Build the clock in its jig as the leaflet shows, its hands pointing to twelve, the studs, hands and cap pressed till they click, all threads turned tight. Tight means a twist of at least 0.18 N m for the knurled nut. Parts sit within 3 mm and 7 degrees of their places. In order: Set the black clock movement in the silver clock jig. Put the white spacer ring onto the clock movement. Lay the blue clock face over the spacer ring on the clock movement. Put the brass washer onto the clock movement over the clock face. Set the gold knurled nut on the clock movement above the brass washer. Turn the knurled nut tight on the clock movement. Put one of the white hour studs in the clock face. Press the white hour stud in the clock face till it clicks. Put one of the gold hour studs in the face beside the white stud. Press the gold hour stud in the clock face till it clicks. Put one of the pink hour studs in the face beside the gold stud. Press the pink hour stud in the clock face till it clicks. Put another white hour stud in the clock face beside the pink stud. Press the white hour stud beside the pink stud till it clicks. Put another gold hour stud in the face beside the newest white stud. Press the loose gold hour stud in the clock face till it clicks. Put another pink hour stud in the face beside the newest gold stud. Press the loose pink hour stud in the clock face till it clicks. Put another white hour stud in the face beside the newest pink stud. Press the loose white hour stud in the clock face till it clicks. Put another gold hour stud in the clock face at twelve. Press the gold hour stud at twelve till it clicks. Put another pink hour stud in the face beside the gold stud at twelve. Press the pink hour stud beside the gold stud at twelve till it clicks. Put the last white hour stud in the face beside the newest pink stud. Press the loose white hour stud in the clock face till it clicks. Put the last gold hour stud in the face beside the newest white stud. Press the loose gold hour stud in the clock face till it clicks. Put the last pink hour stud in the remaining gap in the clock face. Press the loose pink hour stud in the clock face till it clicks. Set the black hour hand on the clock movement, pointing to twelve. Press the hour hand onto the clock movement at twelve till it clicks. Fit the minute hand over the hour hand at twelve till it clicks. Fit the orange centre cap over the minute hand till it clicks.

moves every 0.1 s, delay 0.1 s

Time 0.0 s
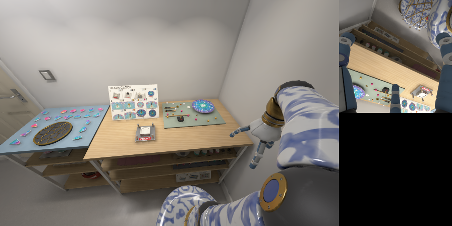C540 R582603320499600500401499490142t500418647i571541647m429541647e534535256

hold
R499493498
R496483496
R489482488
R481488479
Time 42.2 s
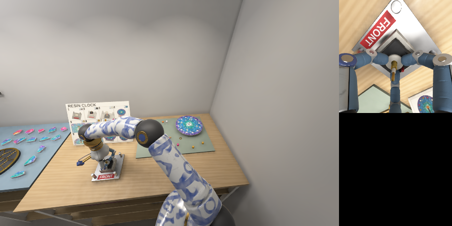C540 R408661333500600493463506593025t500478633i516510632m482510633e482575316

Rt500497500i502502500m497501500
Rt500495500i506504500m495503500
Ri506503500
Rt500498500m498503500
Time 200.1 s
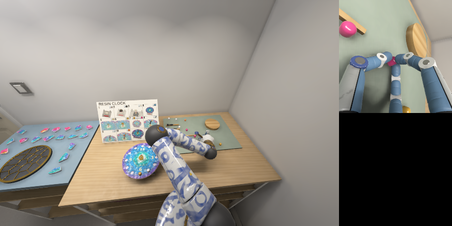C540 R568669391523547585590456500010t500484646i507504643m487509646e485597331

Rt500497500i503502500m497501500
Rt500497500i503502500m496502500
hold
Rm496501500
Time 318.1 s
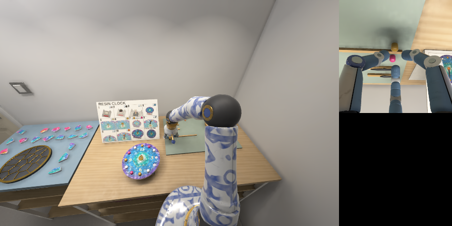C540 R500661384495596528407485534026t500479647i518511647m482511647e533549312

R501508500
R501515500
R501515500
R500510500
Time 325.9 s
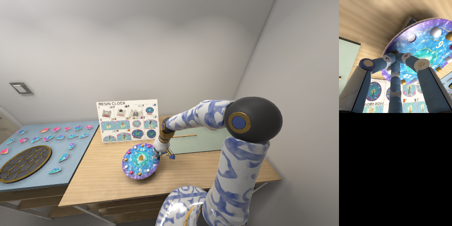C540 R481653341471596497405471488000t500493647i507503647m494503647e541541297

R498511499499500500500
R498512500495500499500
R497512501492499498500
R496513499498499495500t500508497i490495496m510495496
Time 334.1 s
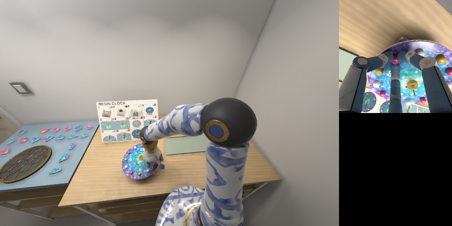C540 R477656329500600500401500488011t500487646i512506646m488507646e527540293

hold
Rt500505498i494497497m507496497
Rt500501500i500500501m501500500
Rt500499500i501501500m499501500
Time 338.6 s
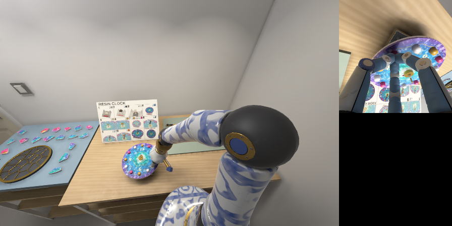C540 R478654330470595504405471487000t500492647i506502645m493502646e532537283

R505489503495496497500t500502497i496499498m504499497
R507484502501492495500t500493499i505504499m495503499
R510487504504485490500t500488500i511507500m489507500
R514495506505479486500t500488501i511507501m489507501
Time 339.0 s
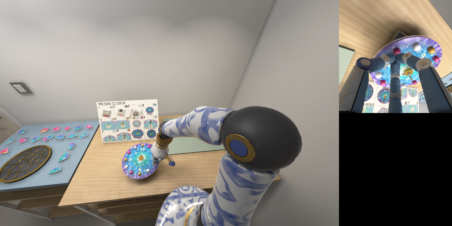C540 R481649330476597497405476480004t500489646i508504646m492504646e533537282

R516500508505476484500t500493500
R515502507505477484500
R510502504503486490500
R504501502501495496500
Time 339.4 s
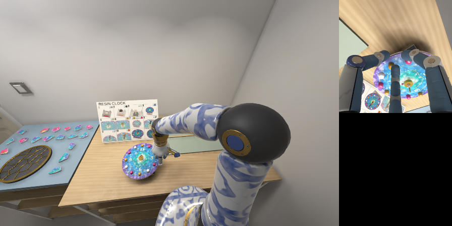C540 R488649333498600500414498448025t500480646i518510647m482510647e532537285

R501500500
hold
R500498500
R502489505500499500500
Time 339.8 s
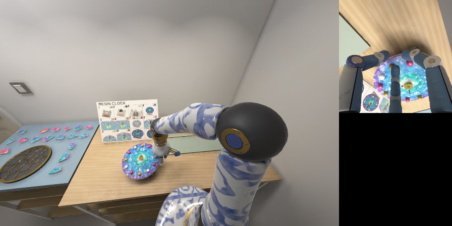C540 R489649334500600500415500447025t500479646i518510647m482510647e532537286

R505481514500497500500
R510486529500494500500
R515497542500492500500e517509533
R518503549500491500500e520514541
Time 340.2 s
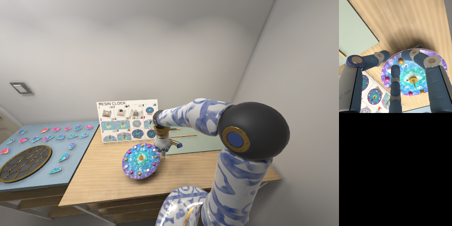C540 R492643343500600500419500442025t500479646i518510647m482510647e533537286

R518504548501491500500
R516504548501490500500
R513506550501490500500
R511508551501490500500
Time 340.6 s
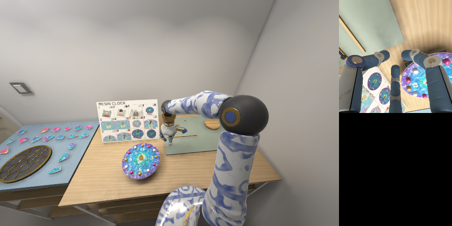C540 R499644363500600499428499431025t500479646i518510647m482510647e541544303

R508510551501490499500
R504511551501490499500
R500513550501490500500
R496515549501490500500
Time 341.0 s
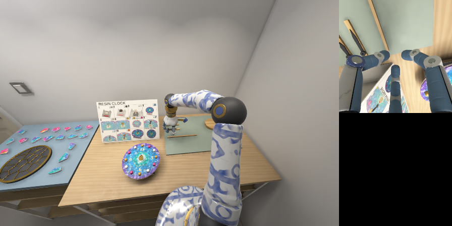C540 R501648384500600499439499421025t500479646i518510647m482510647e544556320

R494516550501490500500
R491517549501490500500
R489518548502491500500
R488518548502491500500
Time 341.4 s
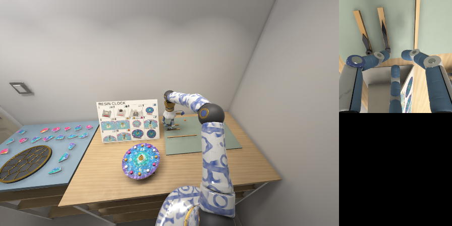C540 R498655405500600498451499413025t500479646i518510647m482510647e539573336

R490517544501491500500
R493511527501494500500
R497504510
hold
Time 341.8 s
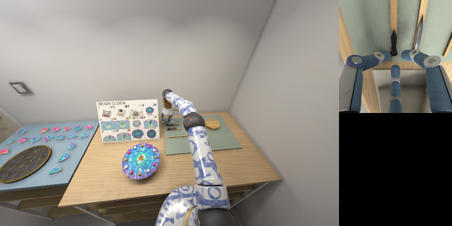C540 R495661419500600499460499408025t500479646i518510647m482510647e527593345

hold
hold
hold
R499509501
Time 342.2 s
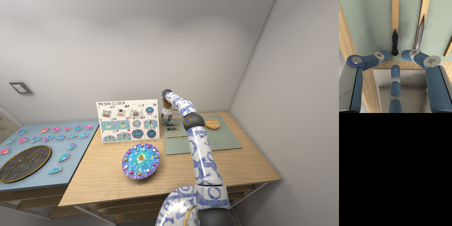C540 R495660420500600500460500408025t500479646i518510647m482510647e527593345

R499518501
R499519501
R500513500
R500507500
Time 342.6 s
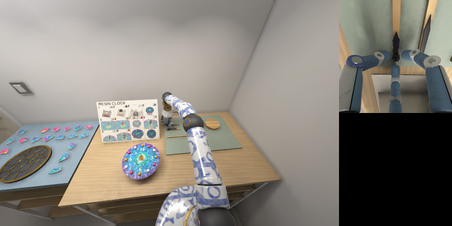C540 R495667420500600500460500408025t500479646i518510647m482510647e527595346

hold
R500500500
Rt500502501i497498500m503498500
Rt500504501i495497500m505497500
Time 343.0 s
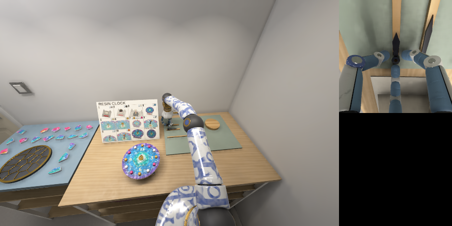C540 R495668420500600500460500408025t500479646i518510647m482510647e527596346

Rt500505500m505497500
Rt500506499i495497499m505497499
Rt500506499i495497499m506497499
Rt500505500i495497500m502499499
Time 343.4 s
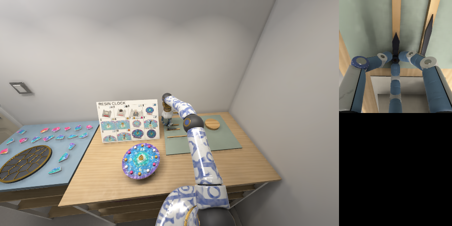C540 R495668420500600500460500408014t500485647i513507647m486508647e527596346

Rt500501500i497498499m504498498
Rt500503498i494496496m508496496
Rt500502498i496497497m507496497
Ri497498498
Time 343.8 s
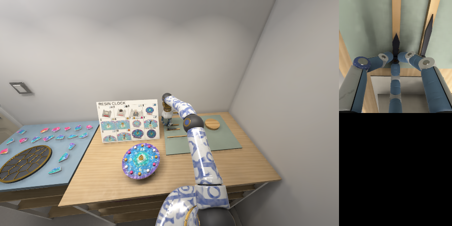C540 R495668420500600500460500408012t500486647i511507647m486508647e527596346

hold
Rt500503498
Rt500504498i496497497m507496496
R501498500
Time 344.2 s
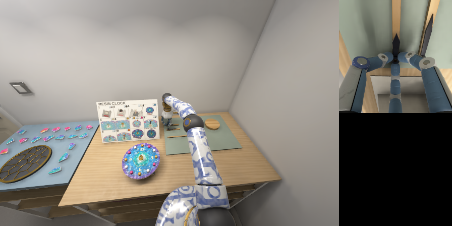C540 R495668420500600500460500408012t500486646i511507647m486508648e527596346

R501486498
R502474495500503500500t500503499
R503474490500515500500m505497498
R504480486500527500500t500502499i497498499m504498498
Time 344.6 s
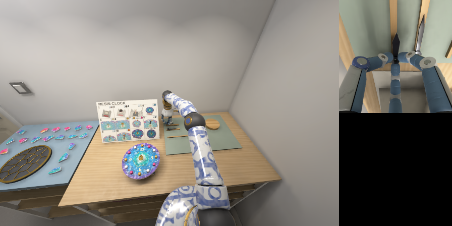C540 R495661419500600500456500410012t500486646i511507646m487507646e528592345

R506484483500533500500t500503499e514473489
R506485481500534500500m505497498
R505487480500534500500t500504498i495497498
R502489480499534500500i495497497
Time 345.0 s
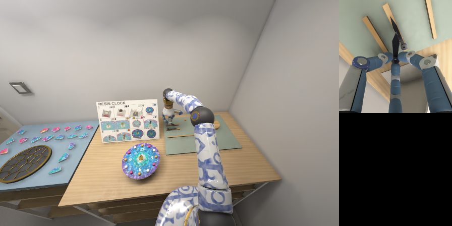C540 R498654411500600501420501440012t500486647i512507647m487507647e533580340

R500490480499534501500
R497491480499534501500
R495493479499534500500
R492494479499534500500
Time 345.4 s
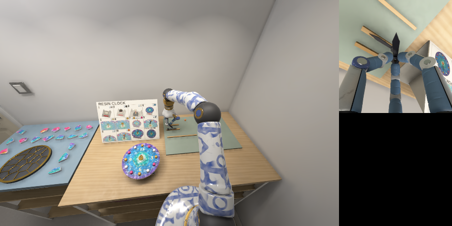C540 R497651403500600500401500487012t500486646i511506646m487507647e534570334

R489495479500534500500
R488496479500534500500
R487497479499534500500
R487497480499534500500
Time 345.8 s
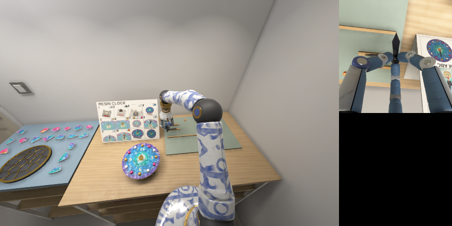C540 R493649394500600501407500537012t500486646i511506646m487507647e531562327

R487497479500534500500
R487497479500534500500
R487497479500534500500
R486497480500534501500
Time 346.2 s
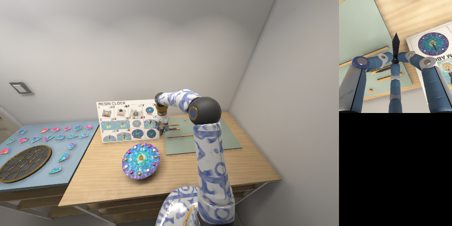C540 R487648385500600500437500577012t500486646i511506646m487507647e526556321

R487497479499533501500
R487497479499534500500
R487497479500535500500e492491487
R487497479500534500500
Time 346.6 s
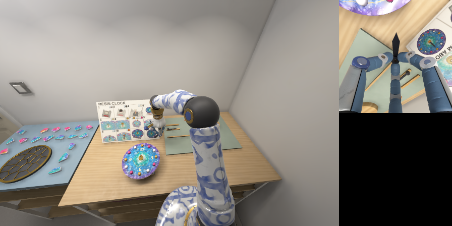C540 R481647376500600500482500598012t500486646i511506646m487507647e521551314

R487497479499534500500
R486497480500534500500
R486497479500534500500
R487497479500534500500
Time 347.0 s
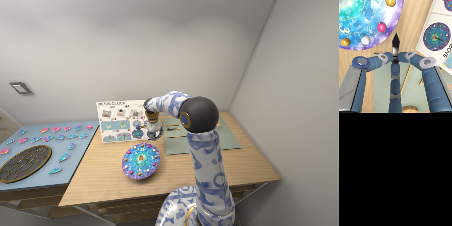C540 R476646367500600500532500595012t500486646i511506646m487507647e518548308

R488497479500534500500
R487497479500534500500
R487497479500534501500
R487497480500534501500t500504498i496497498m505496497
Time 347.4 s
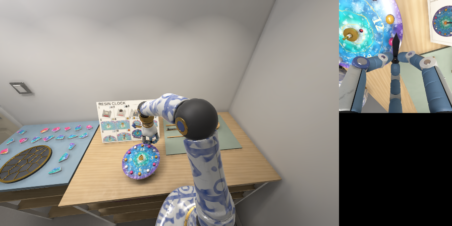C540 R470645358500600500574500568012t500486646i511506646m487507647e514545302

R487497479500534500500
R486497479499535500500
R487497479499534500500
R487497480500534500500
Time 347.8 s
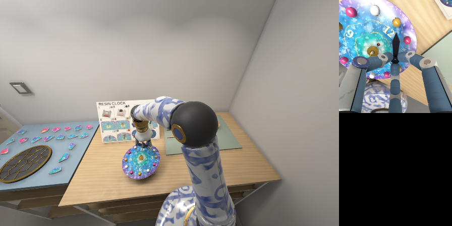C540 R464643349500600500597500523011t500486646i512506646m487506647e512544296

R487497479500534500500
R487498480500533500500
R490504483500528500500
R493509488500520500500
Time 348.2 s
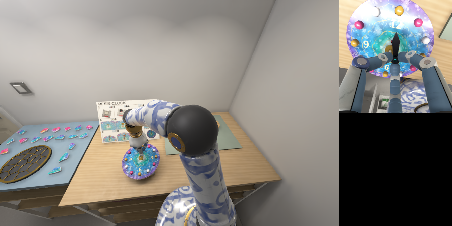C540 R459643341500600500597500475011t500486646i512506646m487506646e510542291

R496507494500511500500
Ri497498499m504498498
Ri498498499
hold
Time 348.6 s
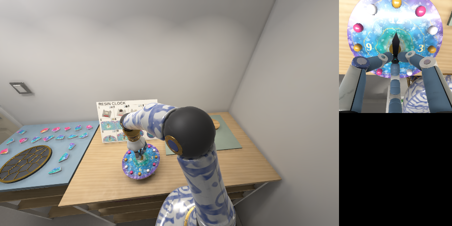C540 R457645338500600500592500461012t500486646i512506646m487507647e508542290

R500500500
R499502501m503497499
R499503502500499500500
hold
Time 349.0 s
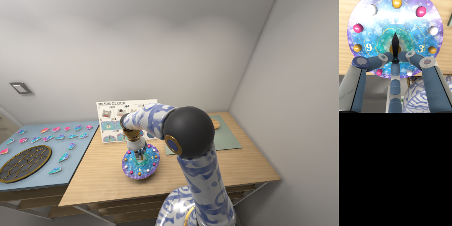C540 R457646338500600500592500462012t500486646i512506646m487507647e508543290

hold
R500500500
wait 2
R500500500500502500500
R500501501500504500500
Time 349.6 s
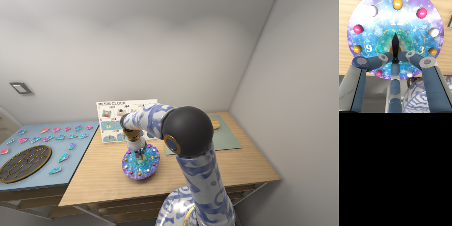C540 R457646339500600500593500462012t500486646i512506646m487507647e508543290

R500502501
R500502500
R500502500
R500502500
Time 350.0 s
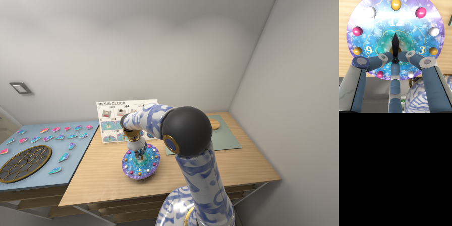C540 R457647339500600500591500459012t500486646i512506646m487507647e507543291

hold
hold
R500500500
hold
Rt500503499i496498498m504497498
